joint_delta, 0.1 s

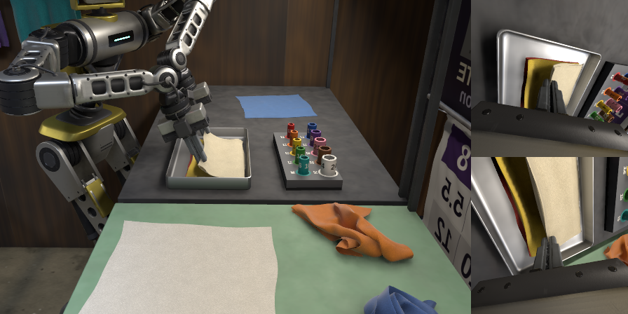R joints 81 60 -84 111 75 -69 -62, 487 -226 55, 36 16 -92, 84 38 39, 2. L joints 119 -12 -122 94 -81 66 33, 413 -60 56, 36 16 -92, 84 38 39, 2. Torso joints 369. Base. Camera 948 -1087 507, -36 83 -42, 92 40 1

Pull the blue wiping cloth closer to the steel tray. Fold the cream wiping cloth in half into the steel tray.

R486521495525480521509501 L479494511512464518536501 B500500500
